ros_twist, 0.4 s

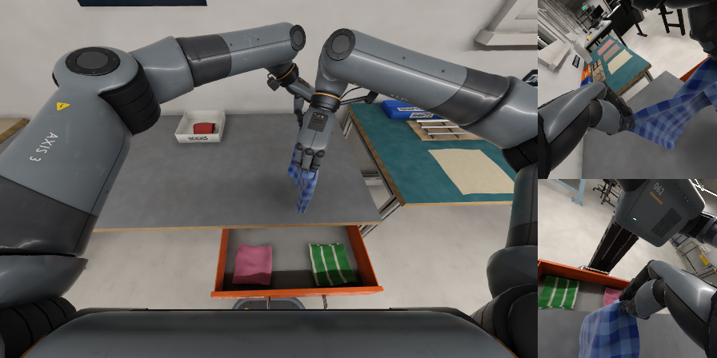R 434 -112 1077, 0 0 -100, -91 42 0, 0, tips 13 37 123, 24 48 124, 6 53 126, -13 47 121. L 629 -113 1075, 0 -1 -100, 1 100 -1, 0, tips 16 -42 124, 24 -53 125, 6 -52 126, -13 -48 121. Base. Head 0 52. Camera 125 0 1420, 62 0 -79, 0 -100 0

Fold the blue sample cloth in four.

right_twist: {linear: {x: 0.007, y: 0.050, z: 0.002}, angular: {x: 0.00, y: 0.00, z: -0.26}}
right_gripper: {position: 0.000}
right_thumb: {thumb_x: 0.000, thumb_y: 0.000, thumb_z: 0.000}
right_index: {index_x: 0.000, index_y: 0.000, index_z: 0.000}
right_middle: {middle_x: 0.000, middle_y: 0.000, middle_z: 0.000}
right_ring: {ring_x: 0.000, ring_y: 0.000, ring_z: 0.000}
left_twist: {linear: {x: 0.007, y: 0.047, z: 0.004}, angular: {x: 0.00, y: 0.00, z: 0.00}}
left_gripper: {position: 0.000}
left_thumb: {thumb_x: 0.000, thumb_y: 0.000, thumb_z: 0.000}
left_index: {index_x: 0.000, index_y: 0.000, index_z: 0.000}
left_middle: {middle_x: 0.000, middle_y: 0.000, middle_z: 0.000}
left_ring: {ring_x: 0.000, ring_y: 0.000, ring_z: 0.000}
cmd_vel: {linear: {x: 0.000, y: 0.000}, angular: {z: 0.000}}
head: {pan: 0.00, tilt: 0.00}
